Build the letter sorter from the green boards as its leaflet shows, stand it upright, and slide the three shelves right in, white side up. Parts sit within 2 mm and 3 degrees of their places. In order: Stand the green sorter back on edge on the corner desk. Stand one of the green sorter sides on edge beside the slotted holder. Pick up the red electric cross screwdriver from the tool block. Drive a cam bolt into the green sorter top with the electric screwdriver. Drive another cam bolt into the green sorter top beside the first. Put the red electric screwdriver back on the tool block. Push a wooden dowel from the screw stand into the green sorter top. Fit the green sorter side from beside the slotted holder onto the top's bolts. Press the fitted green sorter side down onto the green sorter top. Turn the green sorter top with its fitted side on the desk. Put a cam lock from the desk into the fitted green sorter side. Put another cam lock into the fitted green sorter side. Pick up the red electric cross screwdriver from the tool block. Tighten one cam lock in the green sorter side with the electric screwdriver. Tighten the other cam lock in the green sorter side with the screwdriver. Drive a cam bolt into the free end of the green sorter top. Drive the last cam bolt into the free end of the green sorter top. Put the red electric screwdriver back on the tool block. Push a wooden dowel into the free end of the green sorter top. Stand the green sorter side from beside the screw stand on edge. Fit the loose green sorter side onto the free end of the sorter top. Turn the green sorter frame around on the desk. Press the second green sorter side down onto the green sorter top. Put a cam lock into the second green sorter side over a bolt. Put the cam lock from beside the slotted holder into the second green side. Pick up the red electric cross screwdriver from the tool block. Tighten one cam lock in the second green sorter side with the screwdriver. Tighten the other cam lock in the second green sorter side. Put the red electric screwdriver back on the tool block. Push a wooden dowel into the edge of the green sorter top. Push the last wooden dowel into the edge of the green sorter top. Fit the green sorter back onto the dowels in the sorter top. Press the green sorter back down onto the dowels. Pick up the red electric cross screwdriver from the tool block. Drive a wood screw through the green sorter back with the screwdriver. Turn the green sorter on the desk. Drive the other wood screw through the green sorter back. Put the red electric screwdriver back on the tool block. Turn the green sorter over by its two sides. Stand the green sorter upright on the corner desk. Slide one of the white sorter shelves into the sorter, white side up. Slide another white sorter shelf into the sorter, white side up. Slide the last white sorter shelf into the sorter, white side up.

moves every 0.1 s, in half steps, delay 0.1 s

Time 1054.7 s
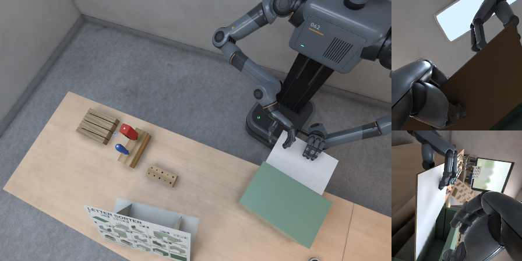C570 R564726317479552417595492471036t517521624i526573625m506573624r485573621e512713442 L597747308445495416502600493000t517459623i524446624m506448624r487449620e697724343

L499502490493506496500
L499502490495506497500
L500502491495504497500
L500504491493504496500
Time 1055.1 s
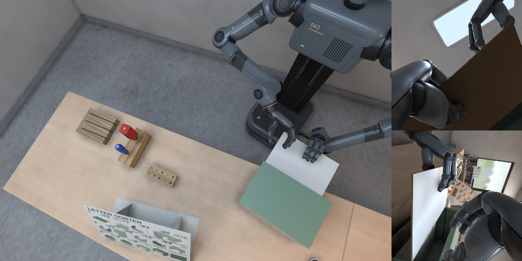C570 R564726317479552417595492471036t517521624i526573625m506573624r485573621e512713442 L597747306442493419504599488000t517459623i524446624m506448624r487449620e696723341

L500502491495504497500
hold
hold
hold
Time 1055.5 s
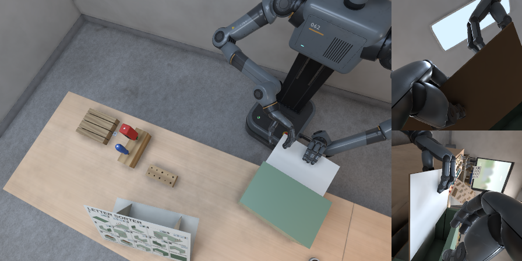C570 R564726317479552417595492471036t517521624i526573625m506573624r485573621e512713442 L597747304440491420505599485000t517459623i524446624m506448624r487449620e696722340

hold
hold
L501500503
L501500503499500502500
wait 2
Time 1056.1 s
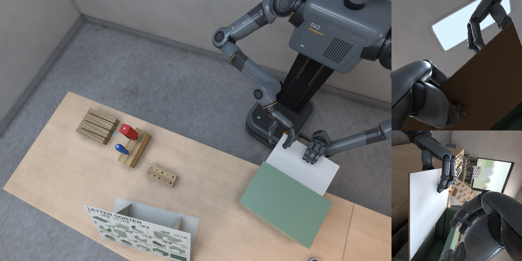C570 R564726317479552417595492471036t517521624i526573625m506573624r485573621e512713442 L597748305440491420505599485000t517459623i524446624m506448624r487449620e696722340

hold
L499498497
L496498495
L495498493
L495498493
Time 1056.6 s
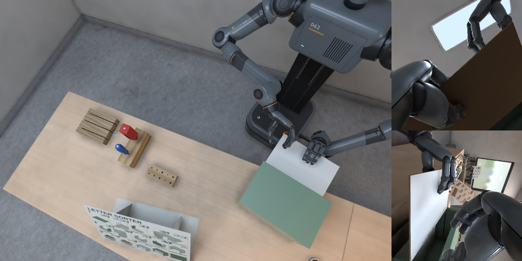C570 R564726317479552417595492471036t517521624i526573625m506573624r485573621e512713442 L596747304440491420505599485000t517459623i524446624m506448624r487449620e696722340

L499500493
L504500493
hold
hold
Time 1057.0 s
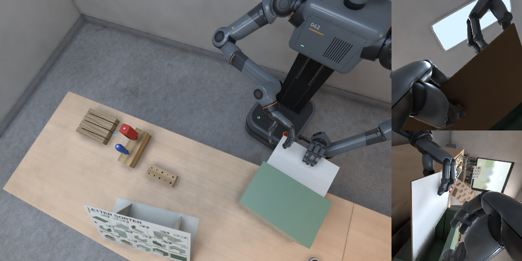C570 R564726317479552417595492471036t517521624i526573625m506573624r485573621e512713442 L597747302440491420505599485000t517459623i524446624m506448624r487449620e696722340

hold
L497500505502498501500
L496500511502494501500
L496500516499494502500
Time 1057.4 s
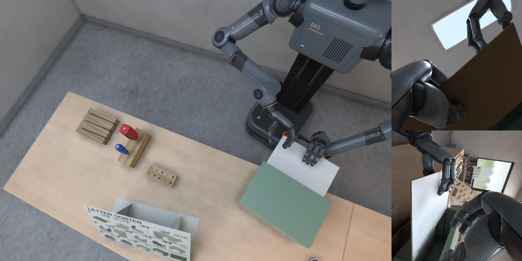C570 R564726317479552417595492471036t517521624i526573625m506573624r485573621e512713442 L596747303442491419505599486000t517459623i524446624m506448624r487449620e695723341

L497498514497494501500
L498500508500496500500
L499500502
hold
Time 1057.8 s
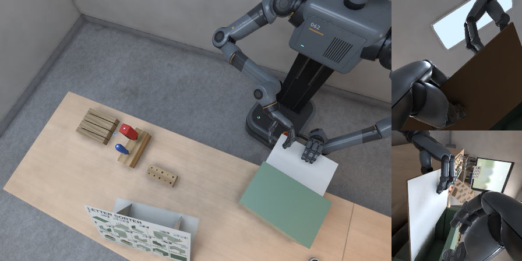C570 R564726317479552417595492471036t517521624i526573625m506573624r485573621e512713442 L596748305445491417505599486000t517459623i524446624m506448624r487449620e695724342

hold
L500498500498498499500
L498498499498496499500
L496498495
L495498493
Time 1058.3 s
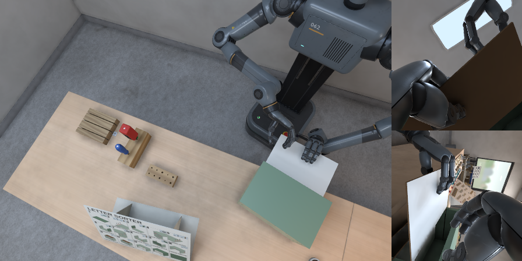C570 R564726317479552417595492471036t517521624i526573625m506573624r485573621e512713442 L595747305446491416506599485000t517459623i524446624m506448624r487449620e694725342

L491498495
L492500498
L496500500
L497498501
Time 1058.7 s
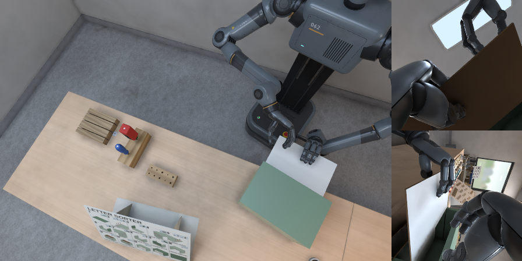C570 R564726317479552417595492471036t517521624i526573625m506573624r485573621e512713442 L594747304446491416506599485000t517459623i524446624m506448624r487449620e693725342

hold
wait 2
L498500499500502500500
hold
L499500497500504500500
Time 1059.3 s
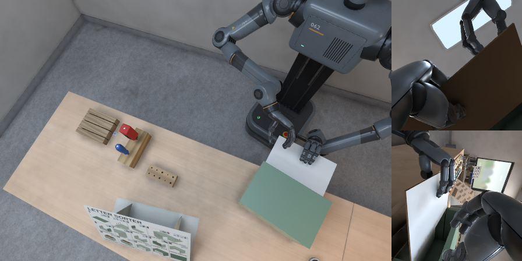C570 R564726317479552417595492471036t517521624i526573625m506573624r485573621e512713442 L594747304446491417506599485000t517459623i524446624m506448624r487449620e693725341

hold
L498498499
L497500498499502502500
L497500496
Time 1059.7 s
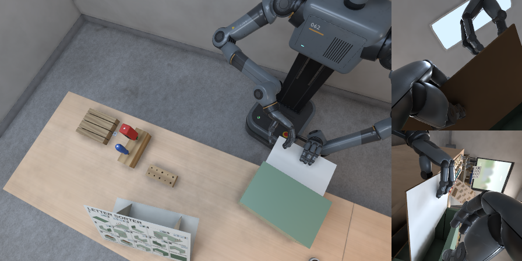C570 R564726317479552417595492471036t517521624i526573625m506573624r485573621e512713442 L594747303445491417506599485000t517459623i524446624m506448624r487449620e693725341

L499500497502502501500
hold
L498500499
L499500497500502500500
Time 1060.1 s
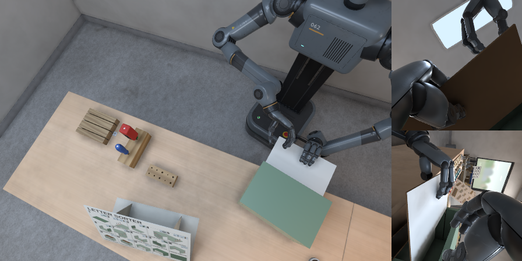C570 R564726317479552417595492471036t517521624i526573625m506573624r485573621e512713442 L593747303444491418505599486000t517459623i524446624m506448624r487449620e693725341

hold
L499498497
L498498499498502499500
L498498499
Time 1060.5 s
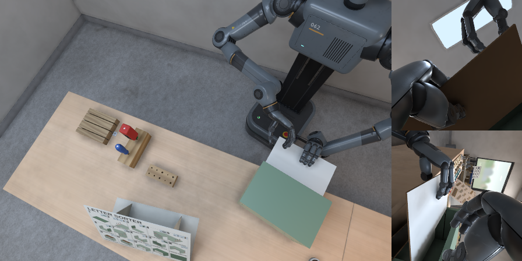C570 R564726317479552417595492471036t517521624i526573625m506573624r485573621e512713442 L593747302443491418505599486000t517459623i524446624m506448624r487449620e693724341

L499498497
hold
L498500499
L498500499
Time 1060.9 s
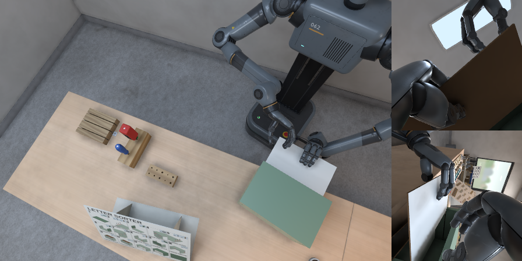C570 R564726317479552417595492471036t517521624i526573625m506573624r485573621e512713442 L593747302443491419505599485000t517459623i524446624m506448624r487449620e693724340

L499500497
L499500497
hold
hold
